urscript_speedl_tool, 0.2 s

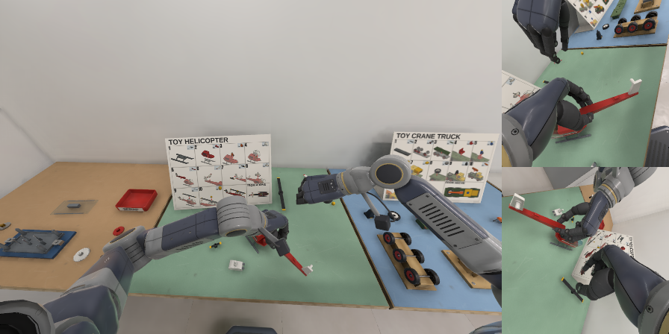R 178 429 338, -4 89 45, -100 0 -9, 16, tips 15 25 124, 15 69 126, 7 43 74, -10 40 66, -21 39 60. L 79 502 244, 12 98 -12, -70 0 -72, 12, tips 15 -32 124, 24 -59 126, 7 -60 125, -10 -41 57, -22 -42 51. Base. Camera 601, 0 64 77, 100 0 0

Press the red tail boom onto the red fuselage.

speedl(in_tool([-0.001, 0.002, 0.000, 0.00, 0.00, 0.00]), a=5) # right
rq_move(210) # right
set_thumb([0.000, 0.000, 0.000]) # right
set_index([0.000, 0.000, 0.000]) # right
set_middle([0.000, 0.000, 0.000]) # right
set_ring([0.000, 0.000, 0.000]) # right
set_little([0.000, 0.000, 0.000]) # right
speedl(in_tool([-0.115, 0.008, 0.015, -0.11, 0.00, 0.60]), a=5) # left
rq_move(255) # left
set_thumb([0.006, -0.001, 0.001]) # left
set_index([0.000, 0.000, 0.000]) # left
set_middle([0.000, 0.000, 0.000]) # left
set_ring([-0.002, -0.006, -0.006]) # left
set_little([0.000, 0.000, 0.000]) # left
set_base([0.000, 0.000, 0.00])
